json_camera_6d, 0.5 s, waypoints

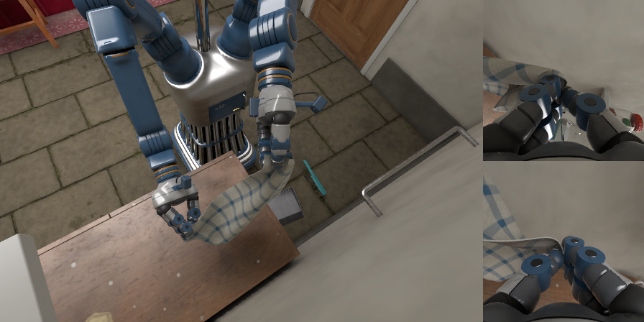R -128 153 585, 38 92 -11, -77 25 -59, 0, tips 0 -6 116, 17 7 119, -17 8 119. L 61 -8 430, 2 100 -6, 8 -6 -99, 0, tips 0 4 115, 18 -8 120, -18 -8 120. Camera 1675, 7 -40 -91
{"right": {"position": [-0.128, 0.153, 0.585], "rotation": [0.516, -0.308, -0.799, -0.768, 0.246, -0.591], "gripper": 0.000, "thumb": [0.000, -0.006, 0.116], "index": [0.017, 0.007, 0.119], "middle": [-0.017, 0.008, 0.119]}, "left": {"position": [0.061, -0.008, 0.430], "rotation": [0.996, -0.012, 0.083, 0.083, -0.062, -0.995], "gripper": 0.000, "thumb": [0.000, 0.004, 0.115], "index": [0.018, -0.008, 0.120], "middle": [-0.018, -0.008, 0.120]}}

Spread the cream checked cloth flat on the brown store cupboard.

{"right": {"position": [-0.154, 0.187, 0.533], "rotation": [0.642, -0.409, -0.648, -0.541, 0.357, -0.761], "gripper": 0.000, "thumb": [0.000, 0.005, 0.109], "index": [0.015, 0.001, 0.116], "middle": [-0.015, 0.000, 0.115]}, "left": {"position": [0.078, 0.010, 0.452], "rotation": [0.961, 0.087, -0.262, -0.259, -0.042, -0.965], "gripper": 0.000, "thumb": [0.000, -0.004, 0.110], "index": [0.016, -0.002, 0.116], "middle": [-0.016, -0.001, 0.116]}}
